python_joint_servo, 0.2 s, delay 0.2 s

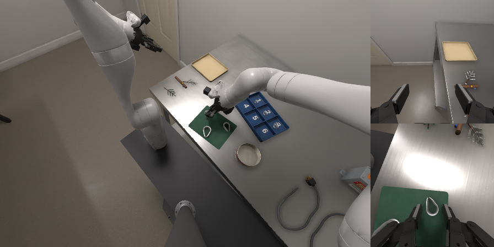R joints 43 48 -25 81 6 38 40, 337 240 43, -7 35 -93, 98 21 0, 42. L joints -72 23 12 116 -61 64 129, 340 657 167, 72 -13 -68, -12 -99 6, 85. Camera -14 45 685, 29 32 -90, 74 -68 0
right.servo_j([0.756, 0.843, -0.434, 1.418, 0.110, 0.655, 0.696])
right.gripper.move(0.042)
left.servo_j([-1.260, 0.398, 0.210, 2.031, -1.061, 1.119, 2.243])
left.gripper.move(0.085)

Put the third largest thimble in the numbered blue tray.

right.servo_j([0.757, 0.862, -0.429, 1.429, 0.115, 0.626, 0.697])
